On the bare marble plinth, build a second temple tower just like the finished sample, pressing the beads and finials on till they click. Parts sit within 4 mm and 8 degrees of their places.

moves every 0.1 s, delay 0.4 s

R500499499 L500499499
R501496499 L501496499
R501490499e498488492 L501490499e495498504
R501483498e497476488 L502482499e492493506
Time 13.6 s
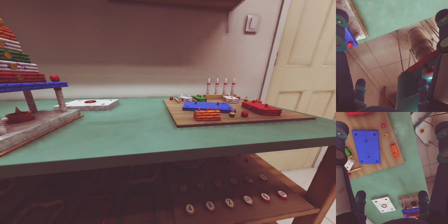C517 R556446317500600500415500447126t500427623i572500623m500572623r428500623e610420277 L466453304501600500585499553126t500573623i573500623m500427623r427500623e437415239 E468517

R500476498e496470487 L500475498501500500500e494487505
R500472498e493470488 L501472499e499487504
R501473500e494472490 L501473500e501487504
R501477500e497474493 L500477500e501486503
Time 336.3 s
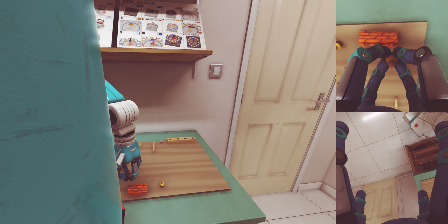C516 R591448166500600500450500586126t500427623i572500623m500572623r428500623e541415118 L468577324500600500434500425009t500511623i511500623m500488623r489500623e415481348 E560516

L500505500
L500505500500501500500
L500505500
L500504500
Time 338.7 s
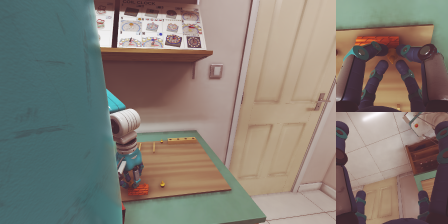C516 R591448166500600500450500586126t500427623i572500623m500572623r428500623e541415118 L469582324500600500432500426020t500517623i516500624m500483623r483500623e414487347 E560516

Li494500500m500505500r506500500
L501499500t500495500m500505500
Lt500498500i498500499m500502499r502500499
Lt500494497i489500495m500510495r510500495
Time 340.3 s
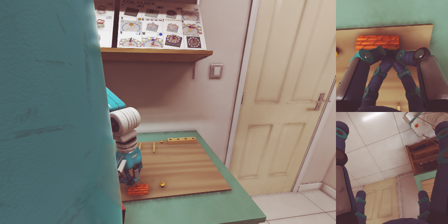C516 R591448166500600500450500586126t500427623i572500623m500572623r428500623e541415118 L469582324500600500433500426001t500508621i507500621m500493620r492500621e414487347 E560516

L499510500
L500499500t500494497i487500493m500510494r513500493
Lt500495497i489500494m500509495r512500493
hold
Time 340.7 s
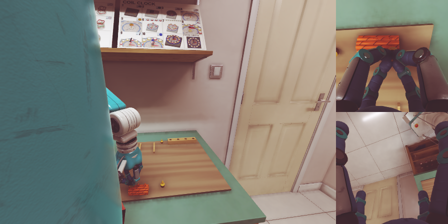C516 R591448166500600500450500586126t500427623i572500623m500572623r428500623e541415118 L469582324500600501432500426001t500508621i507500621m500493620r492500621e414488347 E560516

hold
hold
hold
L499499500t500496498i492500496m500506497r508500496
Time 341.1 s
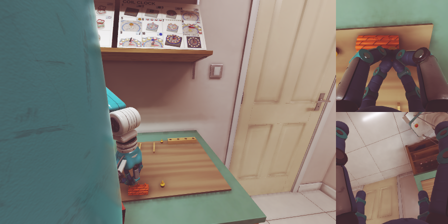C516 R591448166500600500450500586126t500427623i572500623m500572623r428500623e541415118 L469582324500600500433500426001t500508621i507500621m500493620r492500621e414487347 E560516

Lt500499499i498500499m500501499r502500499
Lt500501500i501500500m500499500r499500500
L500498500t500503500i502500500m500498500r497500500
L500496500t500504500i504500500m500497500r496500500
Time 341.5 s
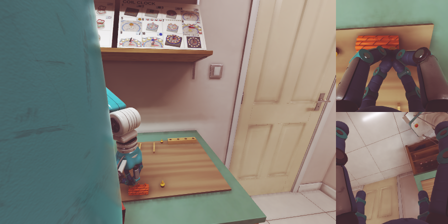C516 R591448166500600500450500586126t500427623i572500623m500572623r428500623e541415118 L469582324500600500433500426001t500508621i507500621m500493620r492500621e414487347 E560516

L500492500t500505500i507500500m500494500r494500500
L501485500t500506502i508500501m500493502r493500501
L505479501t500505502m500493502r494500501
L517475504t500504501i504500501m500495502r496500501
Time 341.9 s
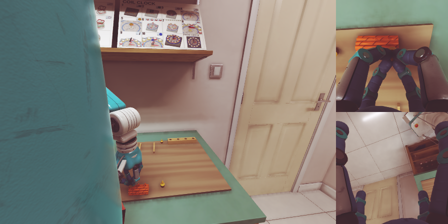C516 R591448166500600500450500586126t500427623i572500623m500572623r428500623e541415118 L469582324500600500433500426004t500509621i509500622m500492620r490500622e414487347 E560516

L530475506t500503501i503500501
L539484508m500498501
L543495510m500498501
L539509508
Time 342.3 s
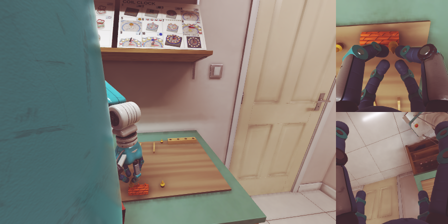C516 R591448166500600500450500586126t500427623i572500623m500572623r428500623e541415118 L471575325500600500433500426018t500516622i516500622m500485622r483500622e416481348 E560516

L532519506
L519521504500500500500
L508517502r499500500
L502509500
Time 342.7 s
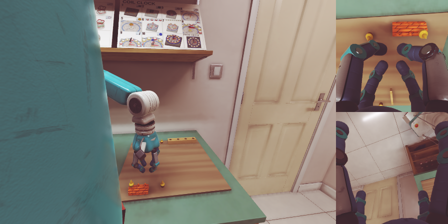C516 R591448166500600500450500586126t500427623i572500623m500572623r428500623e541415118 L488570328500600500433500426023t500519623i518500623m500482623r482500623e425495351 E560516

hold
hold
L499499500
hold
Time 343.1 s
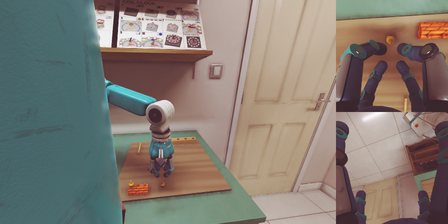C516 R591448166500600500450500586126t500427623i572500623m500572623r428500623e541415118 L495579330500600500433499426024t500519623i519500623m500481623r482500623e429504350 E560516

hold
L501507500
L501516500500499500500
L501521500
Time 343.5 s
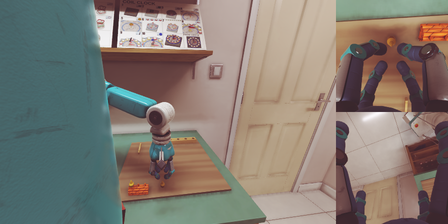C516 R591448166500600500450500586126t500427623i572500623m500572623r428500623e541415118 L494579329500600500433500426024t500519623i519500623m500481623r481500623e429504350 E560516

L500521500500499499500
L500518500
L500513500
L500507500
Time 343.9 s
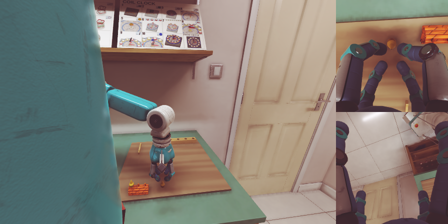C516 R591448166500600500450500586126t500427623i572500623m500572623r428500623e541415118 L495584330500600500433500425024t500519623i519500623m500481623r481500623e430508349 E560516

hold
hold
hold
hold
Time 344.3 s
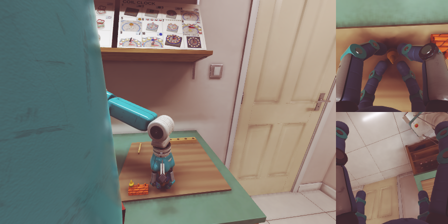C516 R591448166500600500450500586126t500427623i572500623m500572623r428500623e541415118 L495591330500600500434500425024t500519623i519500623m500481623r481500623e430511348 E560516

L500498499t500496500i496500500m500504500r503500500
Lt500495500i495500500m500505500r504500500
Lt500495500m500505500
Lt500495500i495500500m500505500r504500500
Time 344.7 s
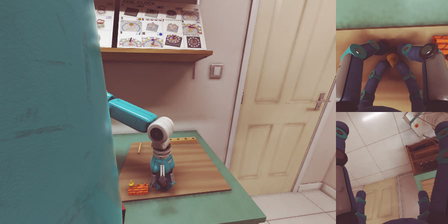C516 R591448166500600500450500586126t500427623i572500623m500572623r428500623e541415118 L495591330500600500434500425024t500519623i519500623m500481623r481500623e430512348 E560516

Lt500495500i495500500m500505500r504500500
Li495500500m500506500r504500501
L499499501t500498499i499500499m500502499r501500500
Lt500494496i493500496m500508495r506500496
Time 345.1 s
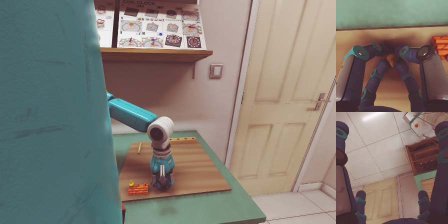C516 R591448166500600500450500586126t500427623i572500623m500572623r428500623e541415118 L495591330500600500434500425016t500514623i515500623m500485623r484500623e430512348 E560516

Lt500490494i487500492m500514491r513500492
Lt500487493i483500490m500518489r516500490
L500499499r515500492
L500498499
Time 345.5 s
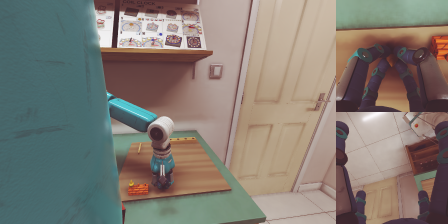C516 R591448166500600500450500586126t500427623i572500623m500572623r428500623e541415118 L495591330501600500434500425012t500512624i513500624m500487624r486500624e430511348 E560516

L500495500
L499491500
L498484499
L494478498
